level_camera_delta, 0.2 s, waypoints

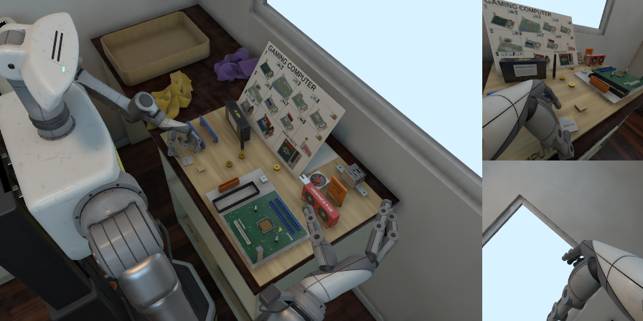R 170 544 315, 11 -6 99, 97 -20 -12, 104, tips 9 -10 133, 25 112 135, 7 113 135, -11 113 131. L -197 1097 868, 20 77 -61, -95 0 -31, 31, tips 14 -18 122, 16 -83 124, 7 -47 80, -11 -43 71. Base. Camera 1133, 0 79 61, 100 0 0

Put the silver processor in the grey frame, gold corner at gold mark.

R500500500 L501501499500500500501t500500500m500500500r500500500 B500500500
